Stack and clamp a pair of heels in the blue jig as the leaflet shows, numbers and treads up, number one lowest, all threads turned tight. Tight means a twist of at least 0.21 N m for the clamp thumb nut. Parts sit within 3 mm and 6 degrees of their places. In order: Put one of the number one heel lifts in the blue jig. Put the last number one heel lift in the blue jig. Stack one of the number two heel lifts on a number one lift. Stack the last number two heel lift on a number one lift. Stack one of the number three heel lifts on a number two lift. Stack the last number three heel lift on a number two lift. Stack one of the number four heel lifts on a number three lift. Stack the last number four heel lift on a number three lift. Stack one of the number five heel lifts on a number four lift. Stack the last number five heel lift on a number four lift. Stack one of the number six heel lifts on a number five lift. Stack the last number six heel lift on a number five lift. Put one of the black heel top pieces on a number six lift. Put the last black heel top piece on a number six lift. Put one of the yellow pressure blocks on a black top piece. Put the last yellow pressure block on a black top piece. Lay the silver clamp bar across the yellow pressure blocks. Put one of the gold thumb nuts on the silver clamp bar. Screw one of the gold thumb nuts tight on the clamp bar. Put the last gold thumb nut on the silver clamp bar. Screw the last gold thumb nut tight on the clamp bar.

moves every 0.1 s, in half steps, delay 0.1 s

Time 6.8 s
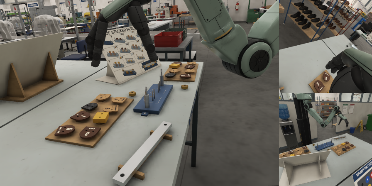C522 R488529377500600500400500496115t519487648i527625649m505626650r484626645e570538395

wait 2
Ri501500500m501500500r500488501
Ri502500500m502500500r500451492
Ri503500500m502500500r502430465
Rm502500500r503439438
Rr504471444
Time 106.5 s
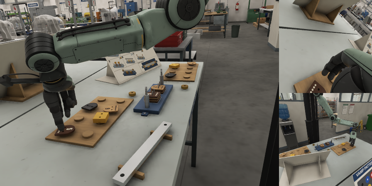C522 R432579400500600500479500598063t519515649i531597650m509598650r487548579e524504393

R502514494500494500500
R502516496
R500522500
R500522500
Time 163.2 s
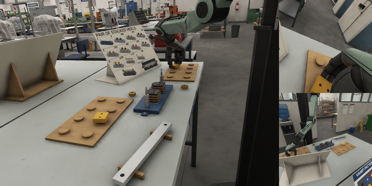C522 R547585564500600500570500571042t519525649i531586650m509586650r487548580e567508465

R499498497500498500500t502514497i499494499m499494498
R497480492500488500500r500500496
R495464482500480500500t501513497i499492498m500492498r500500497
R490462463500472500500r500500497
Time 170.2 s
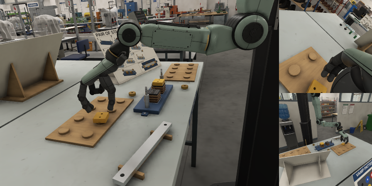C522 R460577413501600500401501512052t520521649i531592650m508592650r487549579e576523415

R499500502
hold
R500506500
R500518500
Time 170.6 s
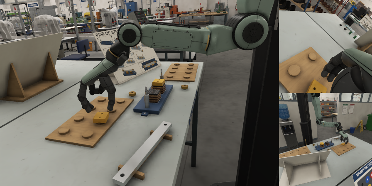C522 R460577413500600500401500512052t520521649i531592650m508592650r487549579e576523415

R500526500
R500528500
R499524502
R500518500t500501500i500499500
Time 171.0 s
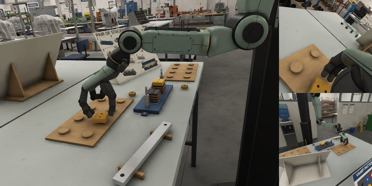C522 R460582413501600500401501512052t520521649i531592650m508592650r487549579e576523415

R500512500t500504500i500496500m500496500
R500506500t500508500i500492500m500493500
R500502500t500510500i500490500m500490500
Rt500501500i500499500m500499500
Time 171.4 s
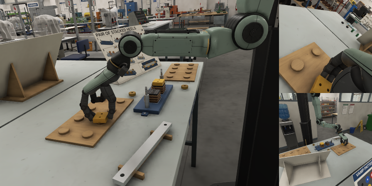C522 R460585414501600500401501512042t520525649i531587650m508587650r487549579e576523415

Rt500505499i499499499m500499499r500500499
Rt501511497i499496498m500497498r500500496
Rt501515497i499493499m500494498
R502486505i499493499r500500496
R508466512500504500500t501514497i499492499m499492498r500500497
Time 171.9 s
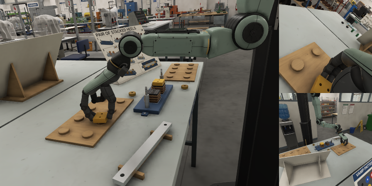C522 R460585414501600500401501512040t520527648i531586650m508586649r487549576e576523415

R525458533500510500500i499491498r500500497
R546462559500516500500r500501497
R563470577500518500500m500493498r500501497
R574480582500516500500
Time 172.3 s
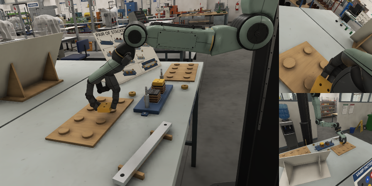C522 R466577421500600500402500519039t520527648i531585650m508585649r487549572e582524415

R583486580501512498500r500501497
R590488574501508498500
R594482565
R598474555501504498500i499493499r500501498
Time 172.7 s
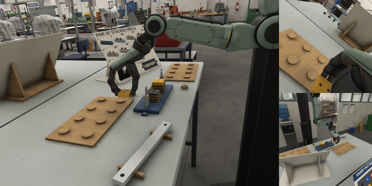C522 R483573438500600499404500528039t520527648i531585650m508585649r486551569e597525414

R592478544501506498500
R580490532503506499500
R557508520
R528524510501504498500
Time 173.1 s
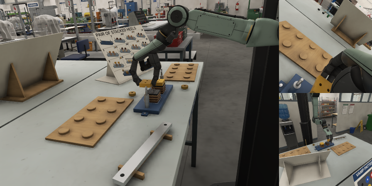C522 R503568448499600500405499531039t520527648i530585650m508585649r486552567e611523406

R511524505
hold
R500502500501500498500
hold
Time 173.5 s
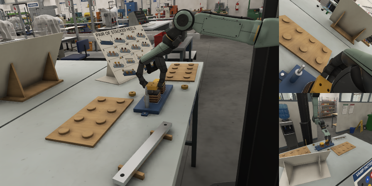C522 R507572450500600500406500533039t520527648i530585650m508585649r486552567e613522404

hold
R502502501
R503504499500498500500
R503508499
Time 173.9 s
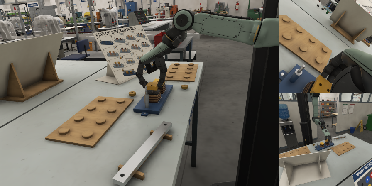C522 R508572450500600500406500533039t520527648i530585650m508585649r486552567e613522404

R500510500
R500510500t500514497i500492498
R500510500
R500508500
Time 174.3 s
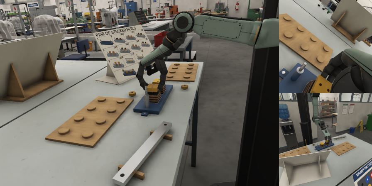C522 R508574449500600500405500532039t520527648i530585650m508585649r486552567e613522404

R500504500
R500502500
R500504500i499493499
Rt500507499i500497499m500497499
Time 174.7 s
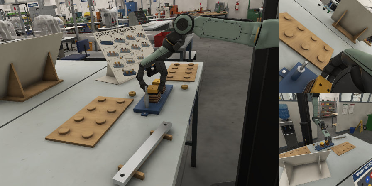C522 R508576449500600500405500532039t519527648i531585650m508585649r486552567e613522404

Rt500499500i500501500m500500501
Rm500501500
hold
Rt500499500i500501500m500501499
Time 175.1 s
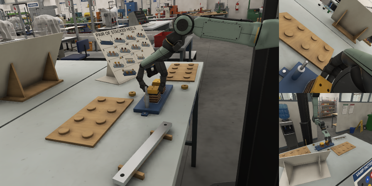C522 R508576449500600500405500532042t519525648i531586650m508587650r486552567e613522404

Rt500499500i500502500m500502500
Rt500497500i500504500m500503500
Ri500503500
Rr500499504
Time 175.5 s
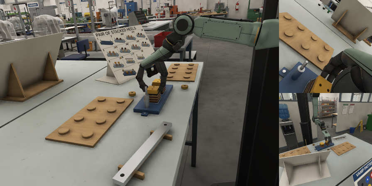C522 R508576449500600500405500532045t519524648i531588650m508589649r486552567e613522404

Rm500501500r500498506
Rr500499507
Rr500499507
Ri500501500r500499506
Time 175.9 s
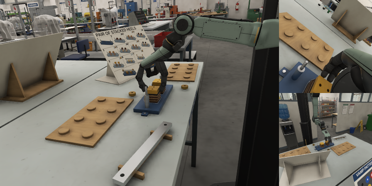C522 R508576449500600500405500532049t519522648i531590650m508590650r487550573e613522404

Rr500499505
Rr500499503
R498486495500502500500t500504500i500496500m500497500
R494464489500504500500t500505500m500495500
